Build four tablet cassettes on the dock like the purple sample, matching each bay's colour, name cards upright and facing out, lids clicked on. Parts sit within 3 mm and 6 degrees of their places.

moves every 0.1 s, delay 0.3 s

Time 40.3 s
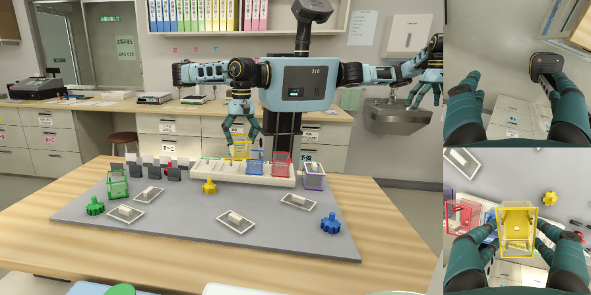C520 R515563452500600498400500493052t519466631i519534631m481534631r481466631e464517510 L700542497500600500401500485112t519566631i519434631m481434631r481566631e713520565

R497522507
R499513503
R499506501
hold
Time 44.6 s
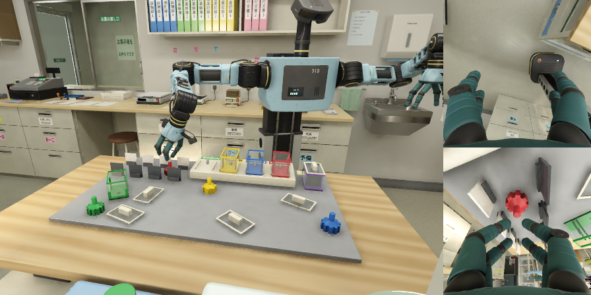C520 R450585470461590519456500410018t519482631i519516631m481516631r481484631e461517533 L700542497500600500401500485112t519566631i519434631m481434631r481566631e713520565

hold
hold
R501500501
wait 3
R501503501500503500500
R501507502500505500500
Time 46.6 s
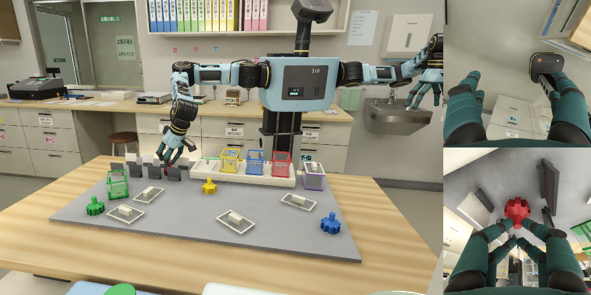C520 R450591471461590522451500413012t519487632i519515632m481507632r481493632e461517531 L700542497500600500401500485112t519566631i519434631m481434631r481566631e713520565

hold
hold
Re500495499 Le501500500
Re501489496
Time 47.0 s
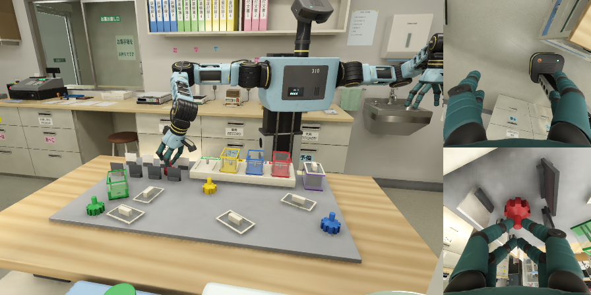C520 R450591471461590522451500413008t519489631i519513631m481505630r481494630e461517531 L700542497500600500401500485112t519566631i519434631m481434631r481566631e713520565

Re501485494
Re501483494
Re501484495
Re502482493
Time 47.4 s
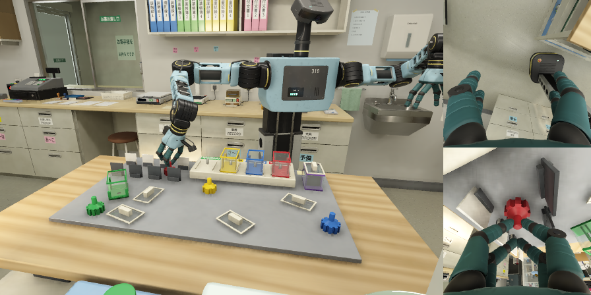C520 R450591471461590522451500413008t519489631i519513631m481505630r481494630e461516530 L700542497500600500401500485112t519566631i519434631m481434631r481566631e713520565

Re503480491
Re503481492
Re504481490
Re505479489
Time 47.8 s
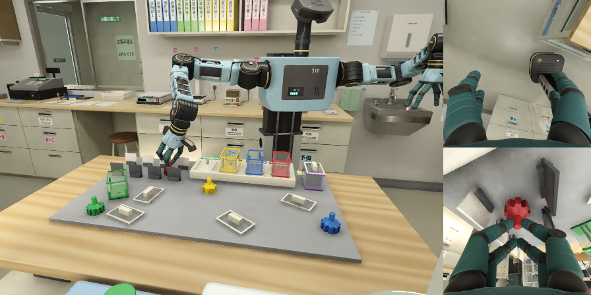C520 R450591471461590522451500413008t519489631i519513631m481505630r481494630e461510528 L700542497500600500401500485112t519566631i519434631m481434631r481566631e712520565

Re506478488
Re507477488
R501498501e509475486
R503492501
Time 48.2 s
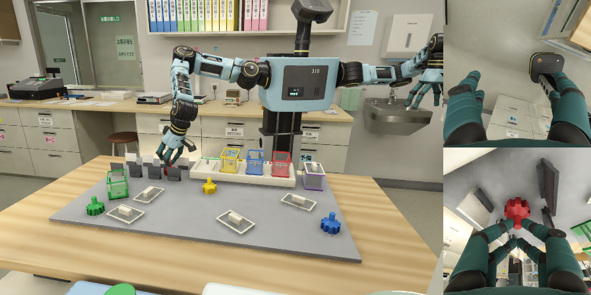C520 R450591471461590522451500413008t519489631i519513631m481505630r481494630e462503525 L700542497500600500401500485112t519566631i519434631m481434631r481566631e713520565

R507482500
R519467499499501499500
R535454499500502499500
R556447497500504500500
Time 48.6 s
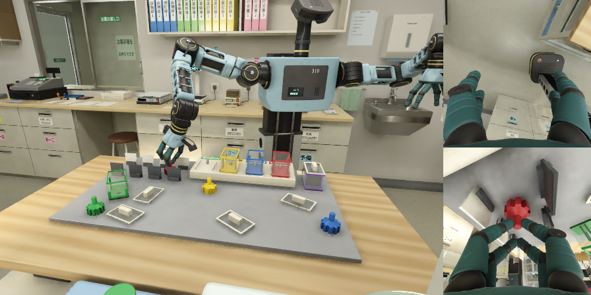C520 R450590471461590522451500413008t519489631i519513631m481505630r481494630e465495520 L700542497500600500401500485112t519566631i519434631m481434631r481566631e713520565

R572447496501504500500
R583458495501505500500e498511482
R586471495501505500500e498520466
R582485495500505500500e505513455
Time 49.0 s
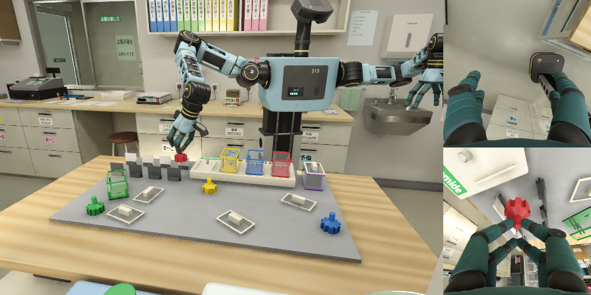C520 R464574469462590522449499414008t519489631i519513631m481505630r481494630e467489523 L700542497500600500401500485112t519566631i519434631m481434631r481566631e713520565

R577493495500505499500e519492449
R579498495500505499500e537472443
R586500495500505498500
R592501495500505498500
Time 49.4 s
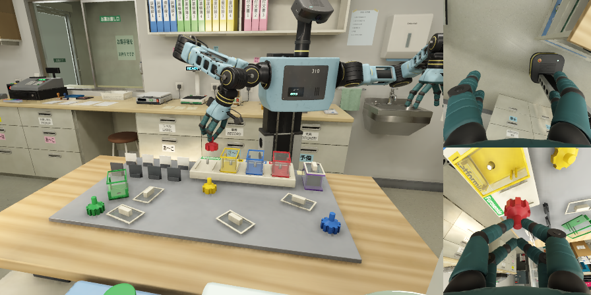C520 R493565467462589524445499417008t519489631i519513631m481505630r481494630e467493513 L700542497500600500401500485112t519566631i519434631m481434631r481566631e713520565

R593502495500506498500e557492441
R587501495500505498500e552505448
R578501496500505497500e545515456
R560502497500504497500e537514468
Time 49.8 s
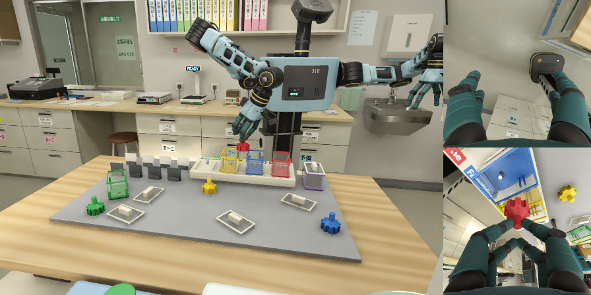C520 R522564465463589526440498420008t519489631i519513631m481505630r481494630e483482493 L700542497500600500401500485112t519566631i519434631m481434631r481566631e712520565

R542503499e526512478
R523503499500502498500e515508488
R510502500e505504495
hold
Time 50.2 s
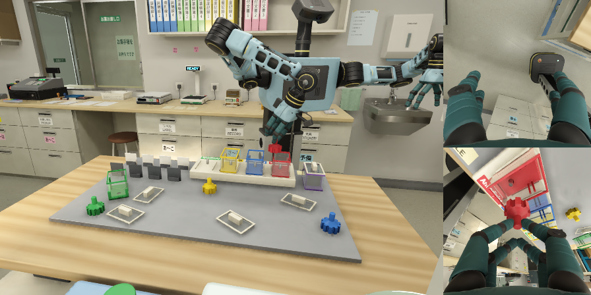C520 R548565463465589528436499423008t519489631i519513631m481505630r481494630e501484477 L700542497500600500401500485112t519566631i519434631m481434631r481566631e712520565

hold
hold
hold
hold
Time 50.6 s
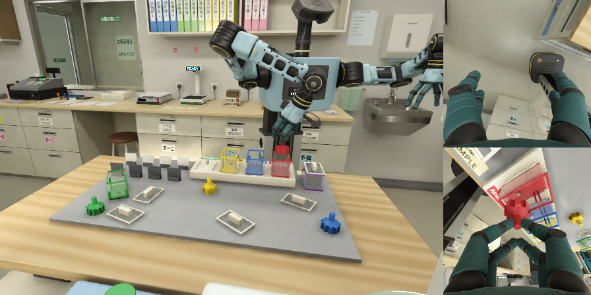C520 R552566463467590528435500424008t519489631i519513631m481505630r481494630e505486473 L700542497500600500401500485112t519566631i519434631m481434631r481566631e712520565

R498500500
R497499500
hold
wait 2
R499503500499500500500
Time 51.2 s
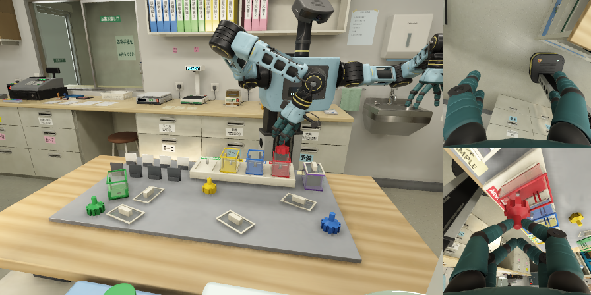C520 R552566462467590528435500424008t519489631i519513631m481505630r481494630e505486473 L700542497500600500401500485112t519566631i519434631m481434631r481566631e712520565

R500507500
R500513500e502508495
R499517500e501513493
R499520501e500514493
